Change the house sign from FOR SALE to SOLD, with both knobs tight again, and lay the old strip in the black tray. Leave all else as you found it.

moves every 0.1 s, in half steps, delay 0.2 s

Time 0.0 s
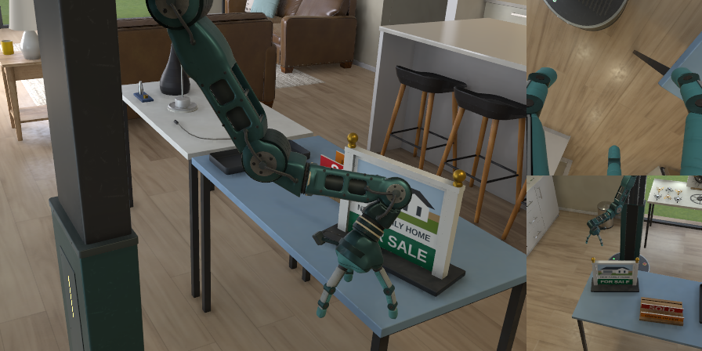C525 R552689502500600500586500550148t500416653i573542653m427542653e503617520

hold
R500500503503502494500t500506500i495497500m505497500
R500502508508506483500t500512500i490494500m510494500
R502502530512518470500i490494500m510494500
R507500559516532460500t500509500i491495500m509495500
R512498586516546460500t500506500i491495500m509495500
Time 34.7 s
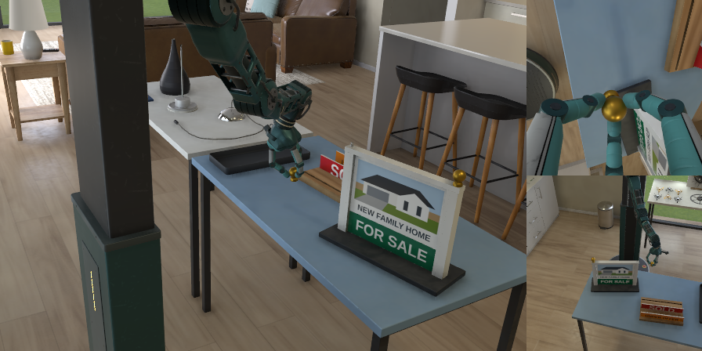C525 R525685642530595501595471491025t500479652i518510651m482510651e496608582

R467560419493522510500
R471562420497514509500i477485485m522486486
R475560427500504506500i477485485m521486486
R482552447503496503500i477485485m521486486
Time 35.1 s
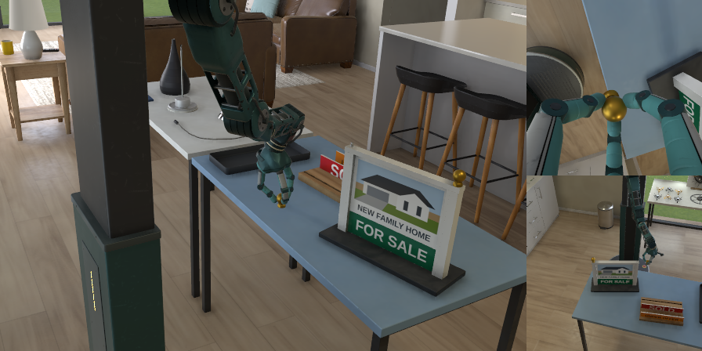C525 R517698625522597492594476476025t500479652i518510651m482510651e491617570

R491538472504492498500i477485485m521486486
R497522489501492499500i477485485m521486487
R500506497500496500500i477485485m522486487
Ri477485485m522486487
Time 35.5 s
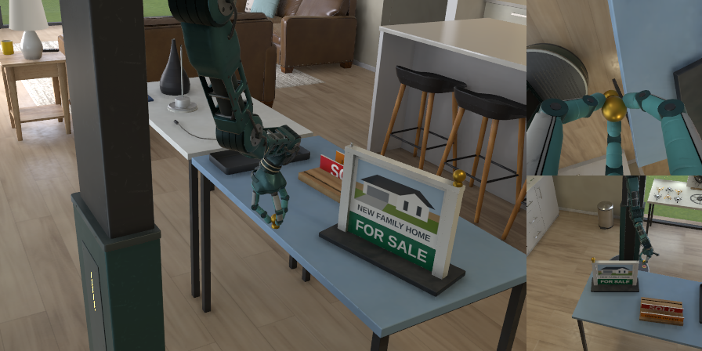C525 R514707617522597495595477479025t500479652i518510651m482510650e489620563

Ri477485485m522486487
Ri477485485m521486486 B501500501
Ri477485485m521486486 B503500507
Ri478485485m521486486 B507500520
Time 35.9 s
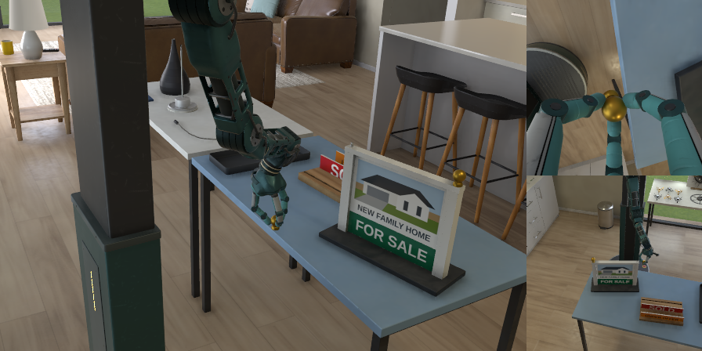C525 R514706617522597495595478479025t500479652i518510651m482510651e489620564

R500500503i477485485m521486487 B512500536
Ri477485485m521486487 B516501549
Ri477485485m522486487 B520501560
Ri477485485m522486487 B523501567
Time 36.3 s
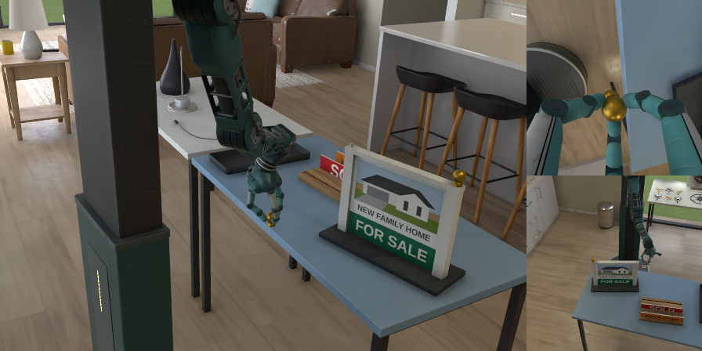C525 R509706624522597497597478488025t500479652i518510651m482510651e489620569

R499500501i477485485m521486487 B525502573
Ri477485485m521486486 B526502576
Ri477485485m521486486 B526502574
Ri478485485m521486487 B524502568
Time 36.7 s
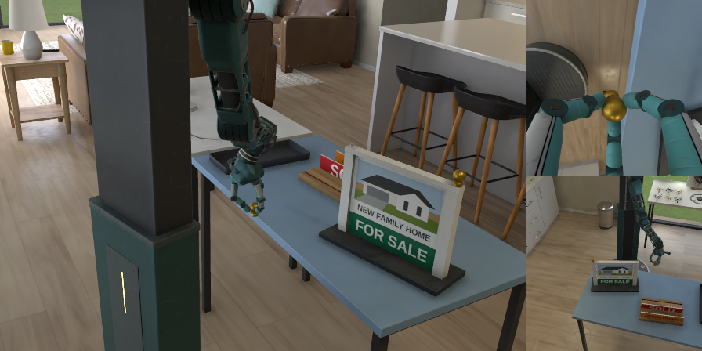C525 R495706640522597501597478509025t500479652i518510651m482510651e486620582

Ri477485485m521486487 B521501563
Ri477485485m521486487 B518501553
Ri477485485m521486487 B514501541
R500498497i477485485m521486487 B510501528
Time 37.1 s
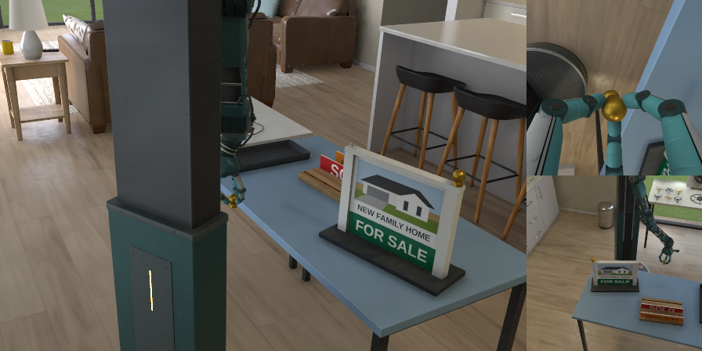C525 R480707651522597505594478527025t500479652i518510651m482510651e482620592

Ri477485485m521486487 B505500513
R503498497i477485485m521486487
Ri477485485m521485487
Ri477485485m521485487
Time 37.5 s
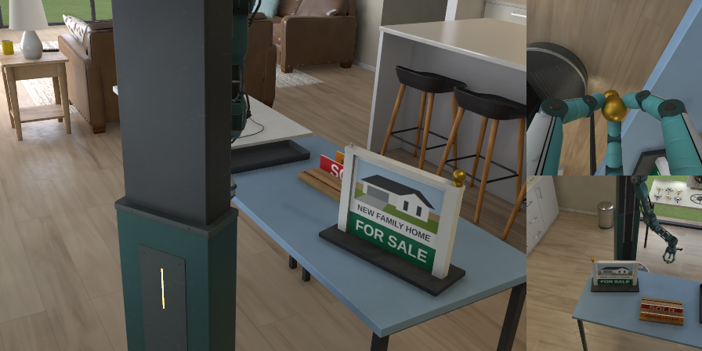C525 R475706654521597506592478532025t500479652i518510651m482510651e481620595

R500500500i477485485m521485487
Ri478485485m521485487
Ri478485485m521485487
Ri478485485m521485487
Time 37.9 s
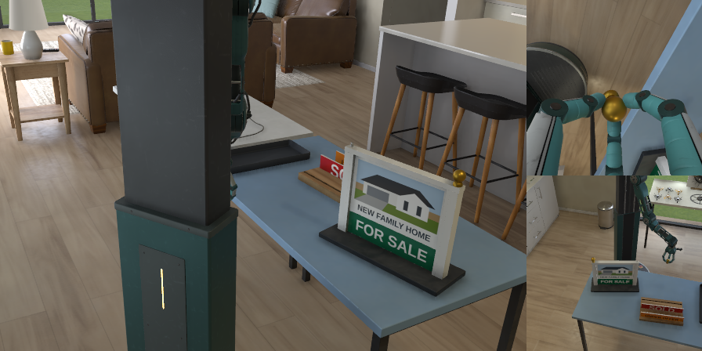C525 R475706653521597507592478531025t500479652i518510651m482510651e481620595

Ri478485485m521485487
Ri478485485m521485487
Ri478484485m521485487
R507498498500502500500i478484485m521485486
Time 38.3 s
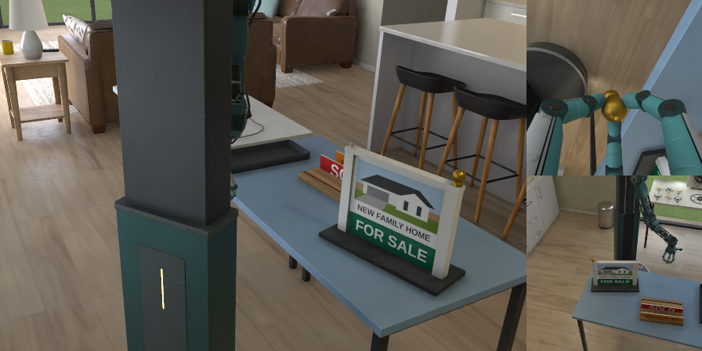C525 R475706653521597507592478531025t500479652i518510651m482510651e481620595

R521494492500508500500i478484485m521485486
R543492483497516500500i478484485m521485487
R570492475497524500500i478484485m521485487
R590492469497532500500i478484485m521485487
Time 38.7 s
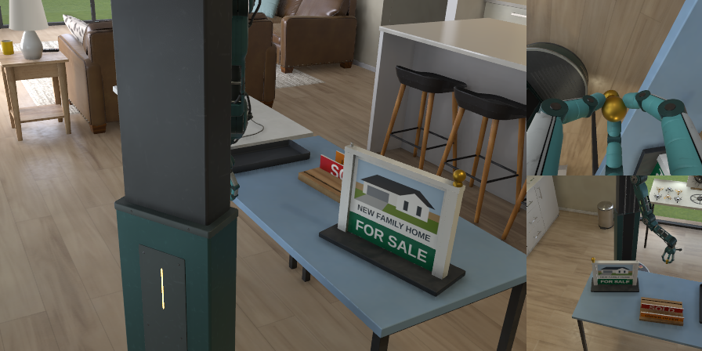C525 R480705652522598505594478526025t500479652i518510651m482510651e483621592

R598498466499536499500i478484485m521485486
R601504469499534499500i478484485m521485486
R604510469499534499500i478484485m521485487
R602514470499534499500i478484485m521485487
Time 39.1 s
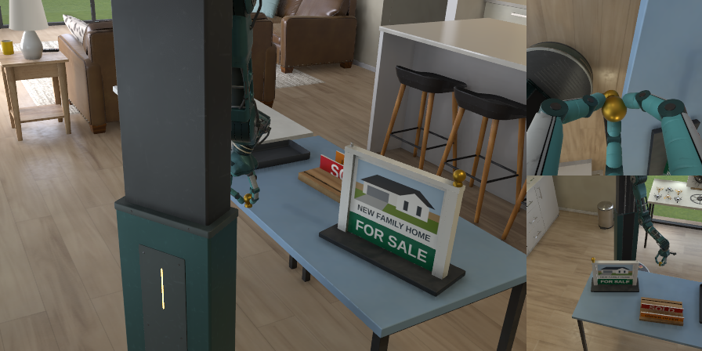C525 R500705645522598498598478503025t500479652i518510651m482510651e489623586

R601520472500532497500i478484485m521485487
R595524475501528499500i478484485m521485486
R580528479503524497500i478484485m521485486
R559532487503516497500i478484485m521485487
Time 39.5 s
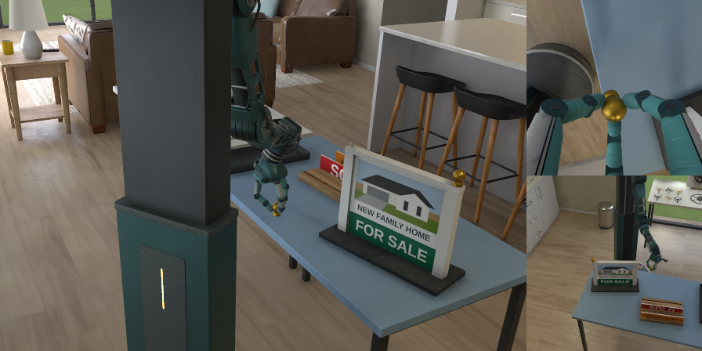C525 R521709638521598493596478480025t500479652i518510651m482510651e497622586

R531540493503508497500i478484485m521485487
R510542498i478484485m521485487
R500536500i478484485m521485486
R499522501i478484485m521485486
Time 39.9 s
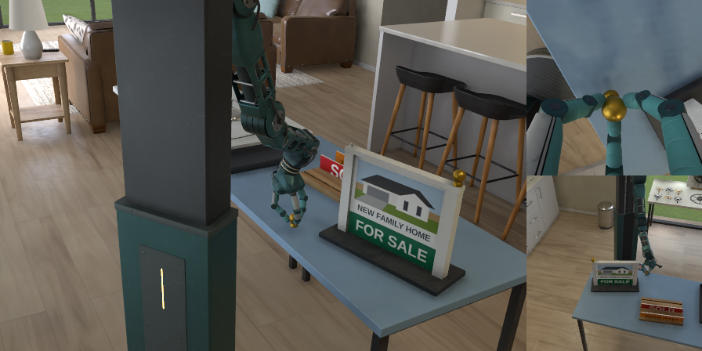C525 R529717636522597493593477473025t500479652i518510651m482510651e503619591

Ri478484485m521485487
R499502499i478484485m521485487
Ri478484485m521485486
Ri478484485m521485486
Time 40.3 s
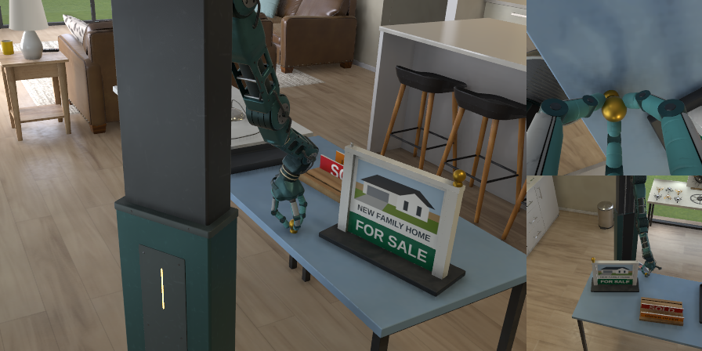C525 R529720636522597493593477473025t500479651i518510651m482510651e505617594

Rt500512495i486490492m513490493
Rt500502499i497498499m502498499
Rt500499500i501500500m499500500
Rt500499500i501501500m499501500
Rt500498500i501501500m499501500
Rt500498500i502501500m498501500
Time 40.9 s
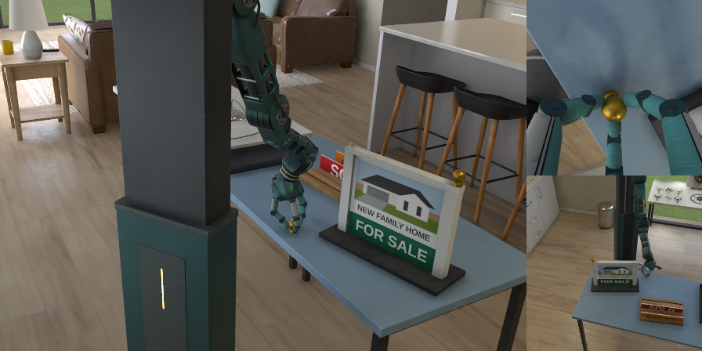C525 R529720636522597493593477473029t500477652i520512651m480511651e505617593

Rt500492500i507504500m493504500
Rt500491501i508505501m492505501
Rt500493500
hold
Rt500499500
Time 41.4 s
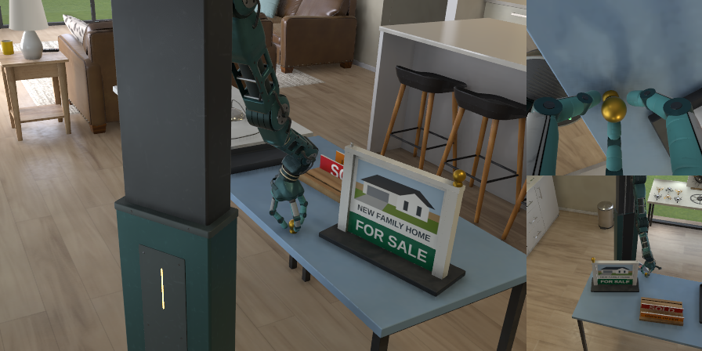C525 R529720636522597493593477473044t500469652i526515652m474515651e505617594

hold
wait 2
R501492501
R501474501
R501454499500506500500
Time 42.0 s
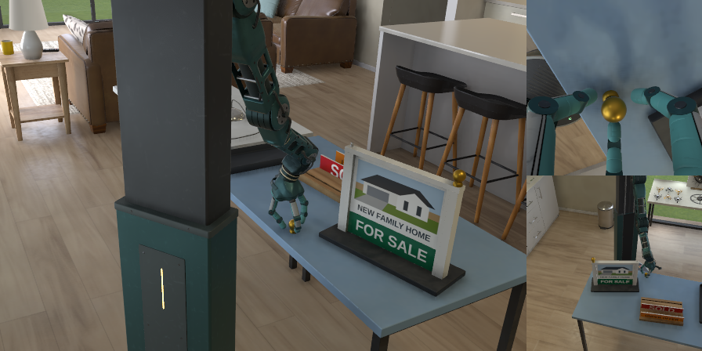C525 R529720636522597493593477473049t500467652i528516652m472516652e505618593

R503432494501518501500
R505416489501532501500
R516404480503548500500
R526400472503560500500
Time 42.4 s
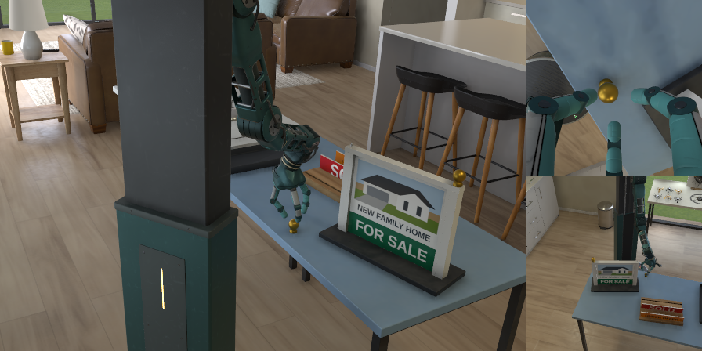C525 R530706635520598492590478461049t500467652i528516652m472516652e499623583

R534400464503562500500
R543402461500562500500
R550406459499560499500
R554410457499558499500
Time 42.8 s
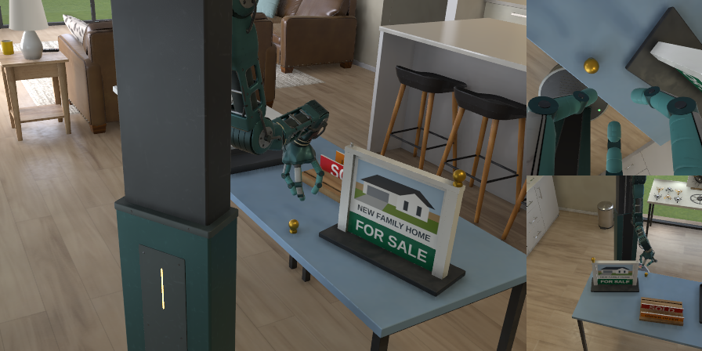C525 R536685628515598486565479427049t500467652i528516652m472516652e495626574

R558414456499556499500
R564416456496554499500
R568420454496552499500
R572424453496552499500
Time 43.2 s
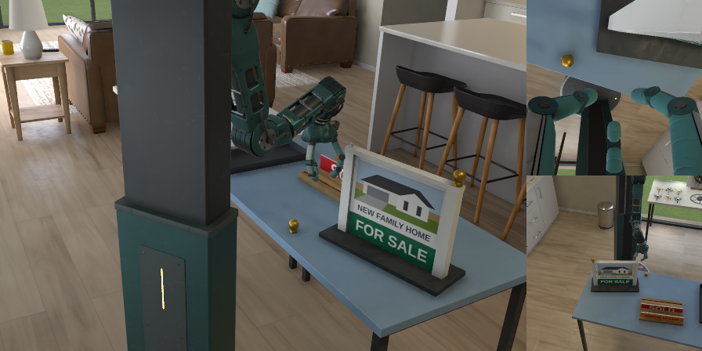C525 R548667618509598480530478407049t500467652i528516652m472516652e499625573

R574428451497550500500
R576432451497550500500
R579436451497550500500
R582440451496548499500
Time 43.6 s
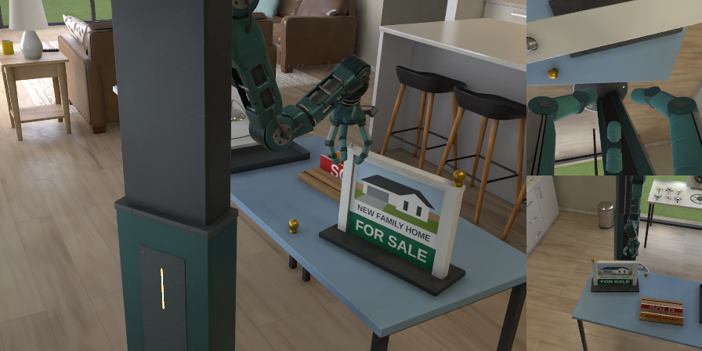C525 R563651608501597477494477403049t500467652i528516652m472516652e511621575

R586444449497548500500
R589448449496550502500
R592452449496548502500
R595458449497548500500
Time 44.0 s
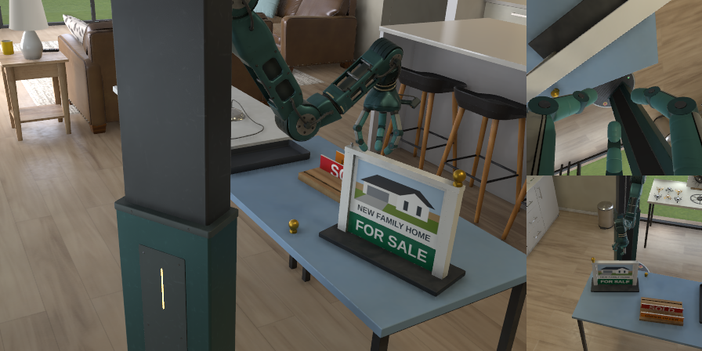C525 R581639597491597476460475412049t500467652i528516652m472516652e527614576

R595464449500550500500
R596470448500552500500
R599480448500552500500
R600492449500554500500
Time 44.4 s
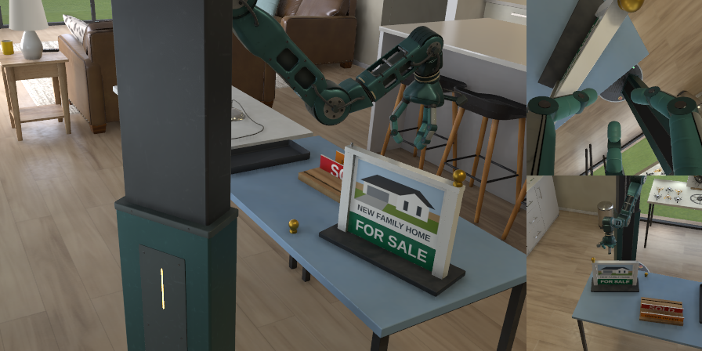C525 R601631586481596481431473433049t500467652i528516652m472516652e543601573

R595514452500554500500
R582532459500552497500
R553542476500536497500
R525540491500520497500
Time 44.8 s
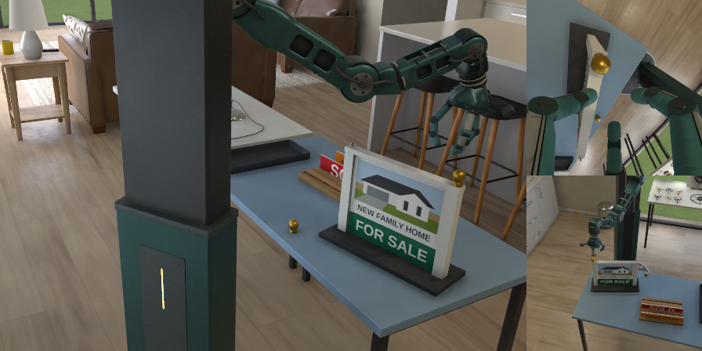C525 R620633576474596490411472465049t500467652i528516652m472516652e555586568

R507526498500508497500
R500510500
hold
hold
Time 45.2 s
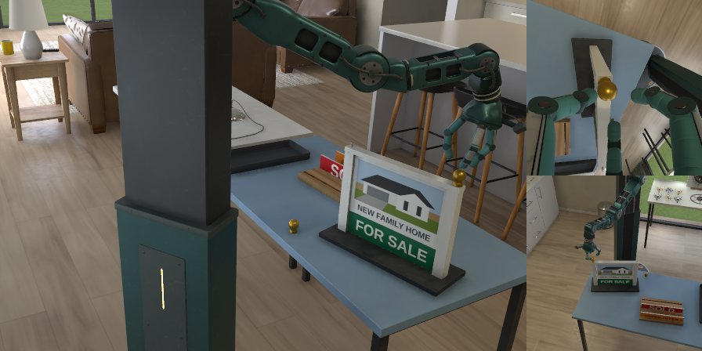C525 R624638574474596493408473473049t500467652i528516652m472516652e557583567

R501512501t500503500i498499500m502499500
R501524501t500503499i496498499m503498499
R500534503t500513496i484491494m515491495
R500540503t500501500i499499500m500500501
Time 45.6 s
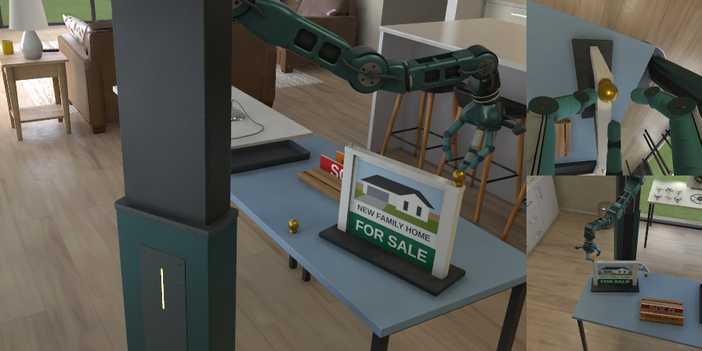C525 R624641574474596492408473473046t500469652i527516652m473516652e557583567

R500536503t500508498i490494497m510494497
R500526500t500495502i506504503m494503503
hold
R500506500i507504502m494504502
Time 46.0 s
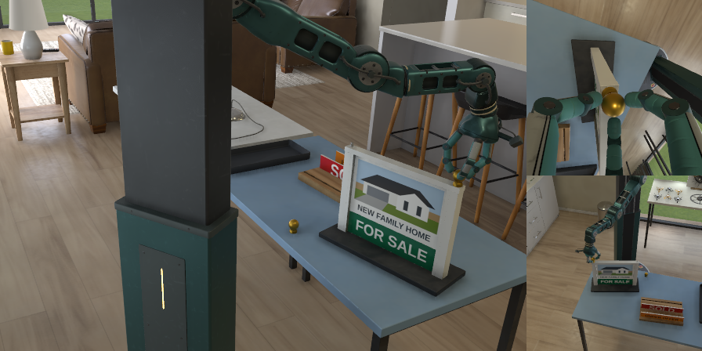C525 R624648575474596492408473473030t500476651i520511650m480511650e557583567

Ri503502501
hold
Rt500502500i498499500m503499500
Rt500508500i493496500m508495500
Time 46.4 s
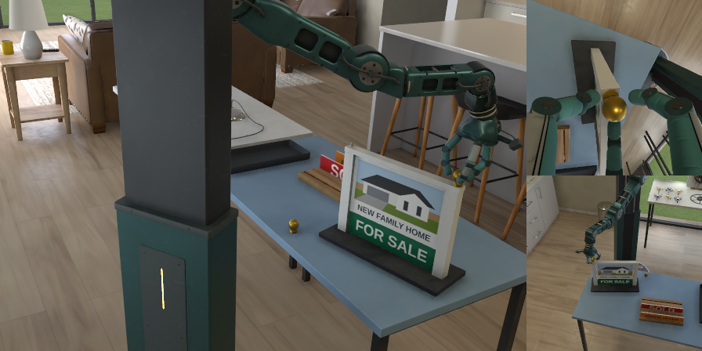C525 R624649575474596492408473473042t500471652i526515652m474515652e557583567

Rt500503500i496497499m504498499
R500500500499498501500t500514494i481489491m518489491
R500500500t500502500i497499500m503498500
R501498501500496500500i499499500m501499500
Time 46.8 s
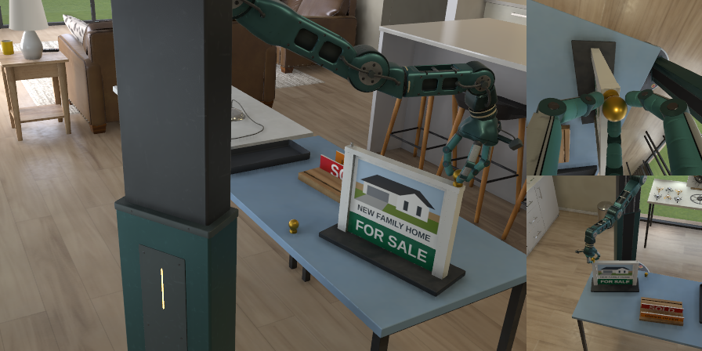C525 R624649575474596492408472473029t500477651i520511651m481511651e557582567

R501498501501492499500t500514494i482489490m518489490
R500500500500482500500t500527484i466480474m534480474
R500498500500470500500t500533478i460477465m540477465
R500496503500438500500t500531480i461478467m539478467
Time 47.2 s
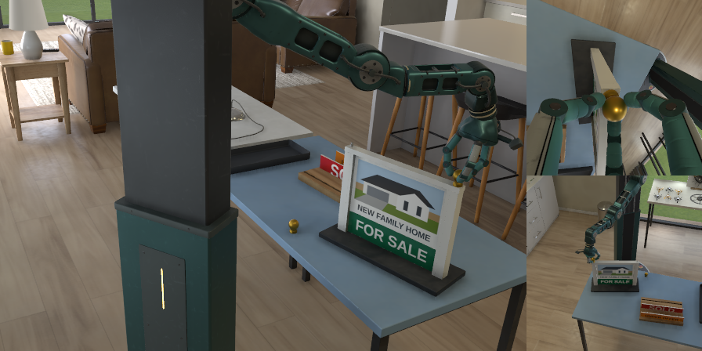C525 R624649575474596490410472466025t500479651i518511651m482510651e557582567

R499496501500406500500
R497496503500390500500
R497496503500386500500
R497494503501386501500
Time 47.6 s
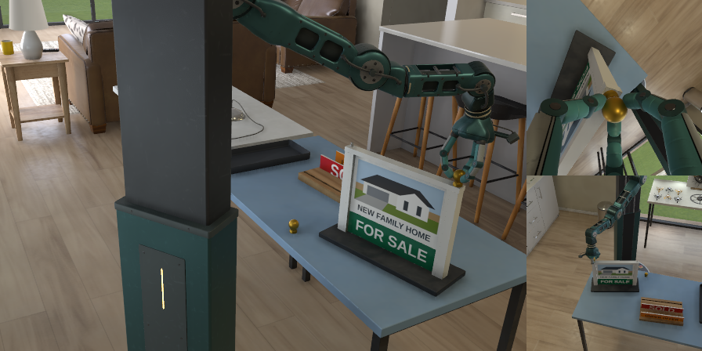C525 R624649575484596477444472422024t500480650i518510651m483510651e558582567

R497494500501386501500
R497496500503386500500
R497494500501388499500
R497494500500388500500
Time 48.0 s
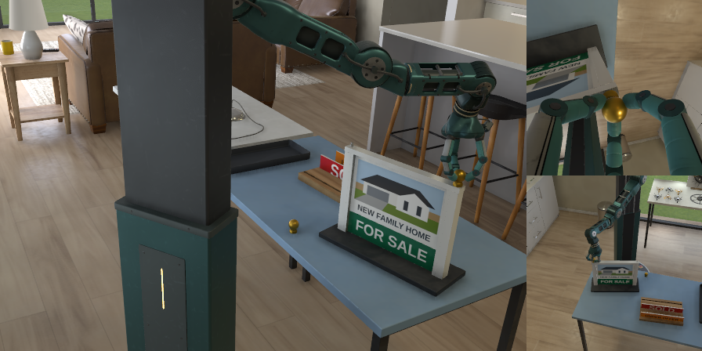C525 R623649575506596473521472406024t500480650i518510651m482510651e558580567

R499496499499386501500
R499494499499386501500
R499494499500386500500
R500494497500388500500
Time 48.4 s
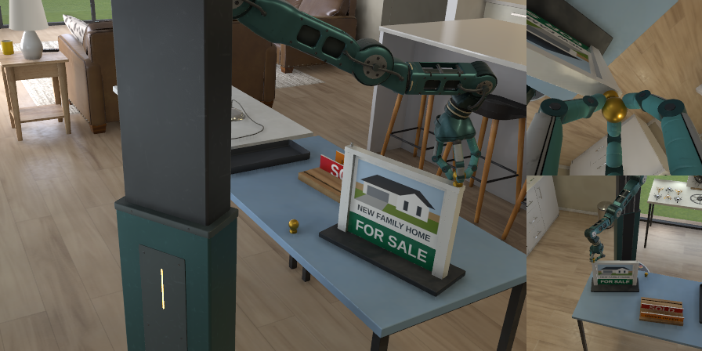C525 R623649575524596486583472452024t500480650i518510651m483510651e559579567

R500494497499386501500
R500494497497386500500
R501494499499386499500
R503494497499386499500
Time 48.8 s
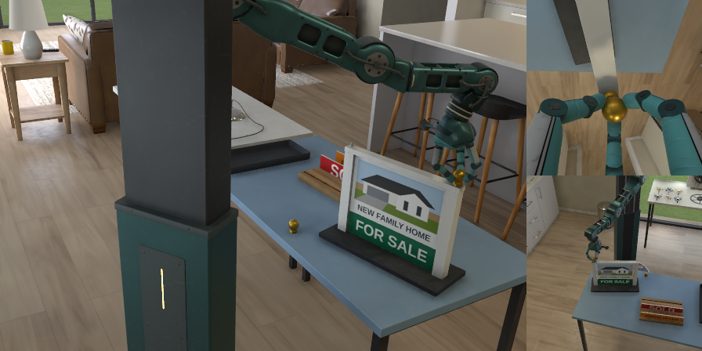C525 R623649574526596508592472528024t500480650i518510651m483510651e559578567

R503494497499386499500
R504494498499386499500
R503494500499386499500
R503494500497386497500
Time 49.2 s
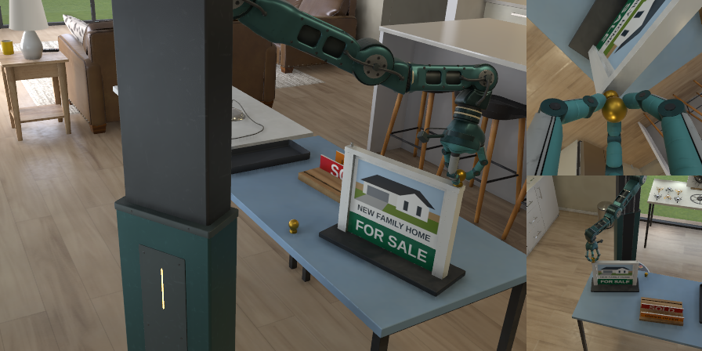C525 R624649574512596526542472586024t500480650i518510651m483510651e559579568

R504494501497386497500
R504494501499386499500
R503494503499386499500
R503494503500386497500
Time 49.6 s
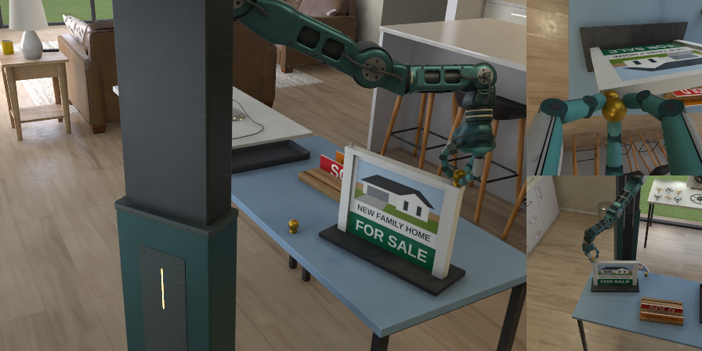C525 R624649574489596526465472589024t500480651i518510651m483510651e558580568

R503494503500386497500
R502494504500386497500
R502494504500394497500
R501494501501432499500
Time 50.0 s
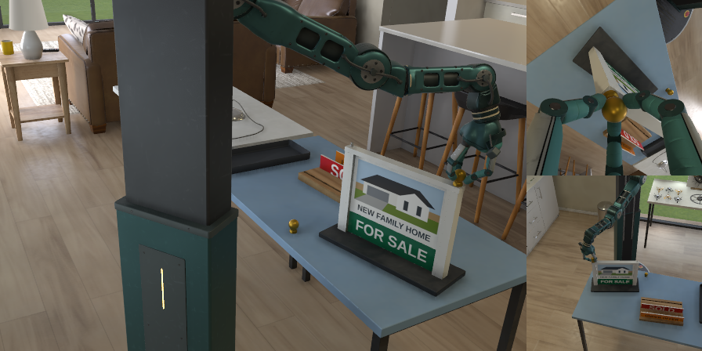C525 R624649575474596509410472534024t500480651i518510651m483510650e557582568

R501494501501474499500
hold
hold
hold
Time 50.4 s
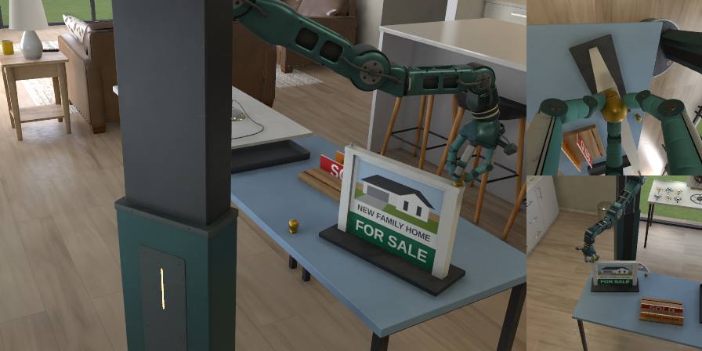C525 R624649575472596501404472506024t500480650i518510651m483510651e557582568

Rt500524486i469483477m531483477
R501494499500502500500t500509496i488493494m512494494
R501494499500508500500t500499500i500500501m500500501
R501496499499518499500t500499500i501500500m499500500
R500496497499554499500t500499500i501501500m499500500
R497498497500592500500t500499500i501501499m499500499
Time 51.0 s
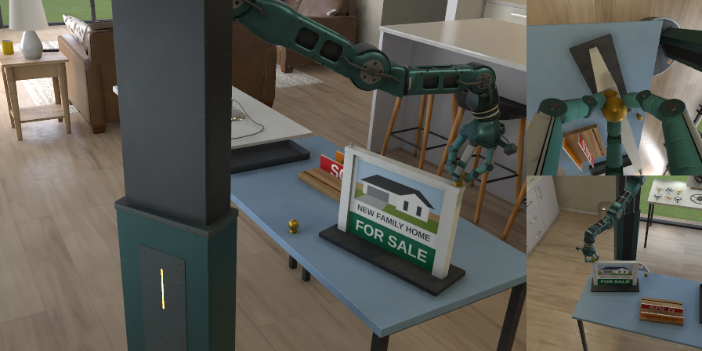C525 R624649575472596503404472510028t500478651i520511652m481511652e557582567

R496500496500612500500t500498499m499501499
R494502497500616500500i501500499
R496502499500616500500
R496500499500614500500
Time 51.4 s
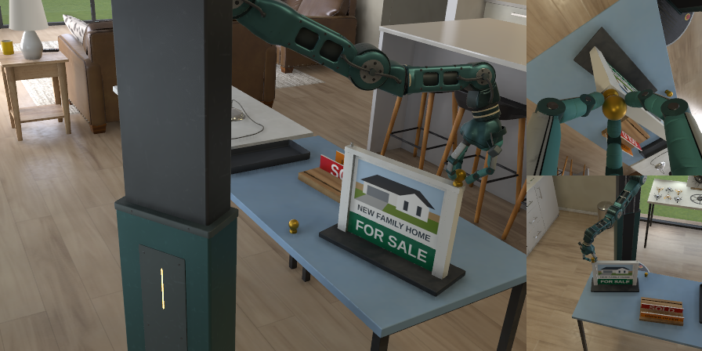C525 R624648574480596519430473566032t500476651i521512651m479512651e557582568

R496500499500614500500t500499501i502501501m498501501
R496500502500614500500t500497501i502501501m497502501
R496500502500614500500t500497502i503502501
R494500503501614501500i502501501
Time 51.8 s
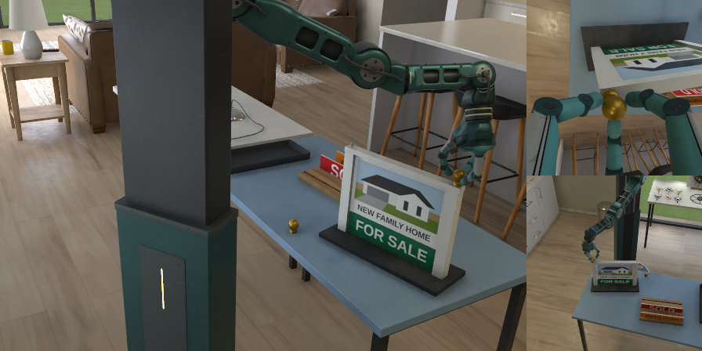C525 R624648574501596527503473596034t500475651i522513651m478513651e558580568

R496500502501614501500
R499498501500616500500m499501501
R499498501500616500500t500499500
R499498504500614500500
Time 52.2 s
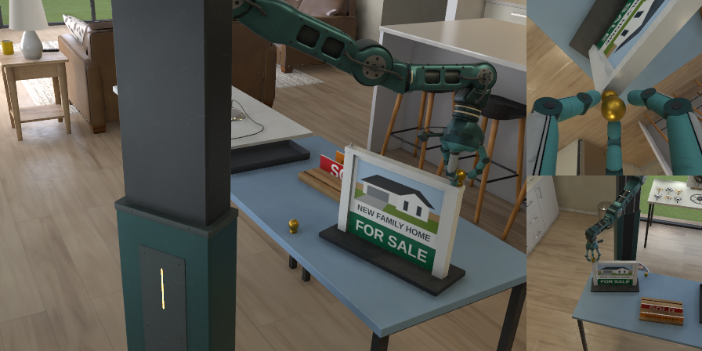C525 R623648575521596518573472562039t500472652i524514652m476514652e559579568

R500500503500614500500
R500500503501614501500
R499500501501616501500
R501500501501616499500
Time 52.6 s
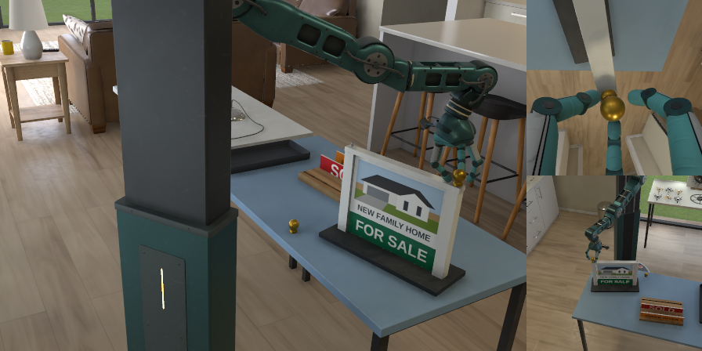C525 R623648575528596496595472488041t500471652i525514652m475514653e560578568

R503500500501614499500
R503500500500614500500
R503498500500614500500
R503500503500614500500
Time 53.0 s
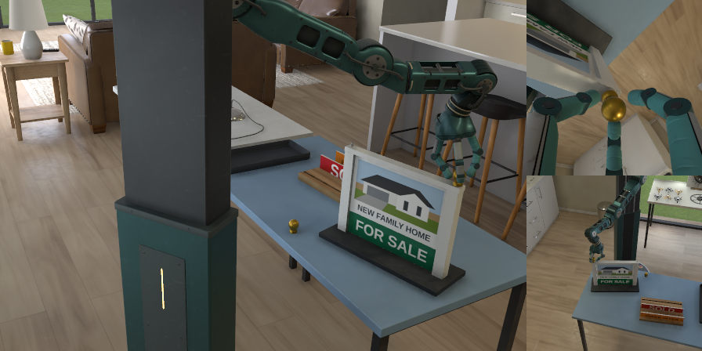C525 R624648575516596477554472421041t500471652i525514652m475514653e559579567

R503500500501614499500
R504500498501614499500
R503500497501616499500
R503500497500616500500
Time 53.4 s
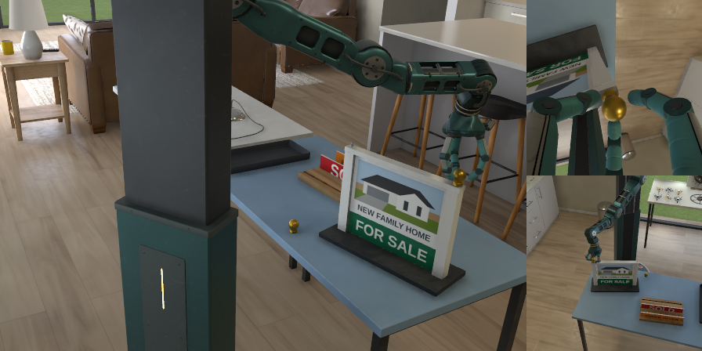C525 R624648575494596473477472407041t500471652i525514652m475514653e558581567

R501500499500616500500
R503500500500606500500
R501500501501566499500
R500500500499526499500
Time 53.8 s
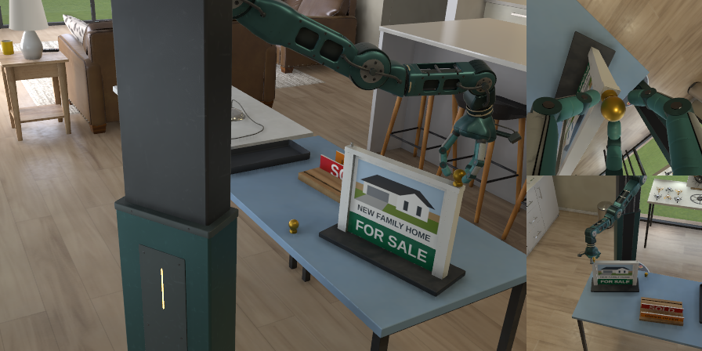C525 R624648574475596487415472455041t500471652i525514652m475514653e558582567

hold
R499498501500500500500
hold
R500500500
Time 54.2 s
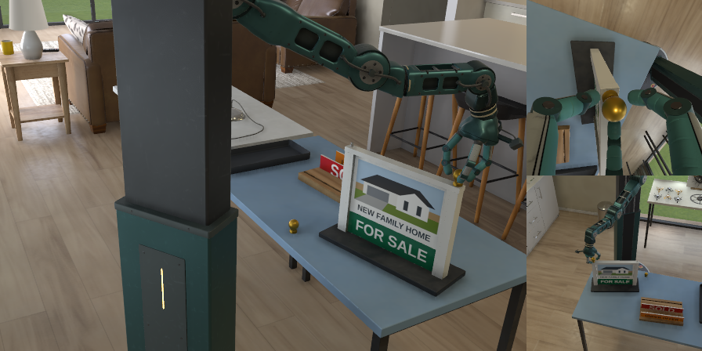C525 R624648575474596492408473474041t500471652i525514652m475514653e557582567

hold
hold
R500500500500498500500t500503500i498499500m503498500
Rt500505500i496498500m505497500
